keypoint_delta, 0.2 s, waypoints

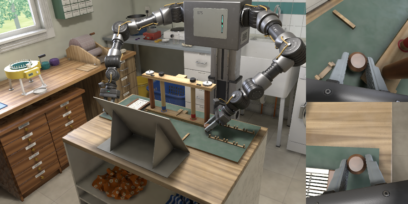R -327 782 1462, -19 82 -53, -94 0 35, 32. L 212 780 1207, -71 70 8, 10 0 99, 32. Base. Camera 826, -4 46 89, 100 8 0

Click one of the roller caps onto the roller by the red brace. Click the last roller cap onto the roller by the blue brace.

R510466506471500512532500489 L519468492496499468503499532 B500500500
